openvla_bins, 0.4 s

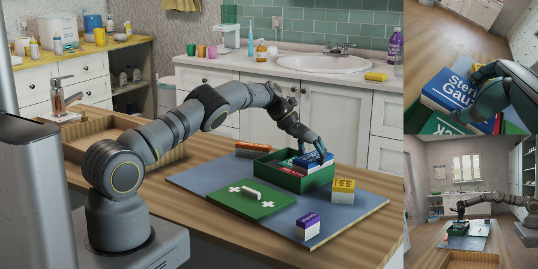R 314 63 1454, 28 81 51, 64 24 -73, 52, tips 13 6 105, 18 71 106, 3 71 106. Base. Camera 657, -3 -94 -34

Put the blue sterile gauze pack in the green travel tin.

128 135 130 128 128 128 118 128 128 128 128 128 128 128 128 128 128 128 128
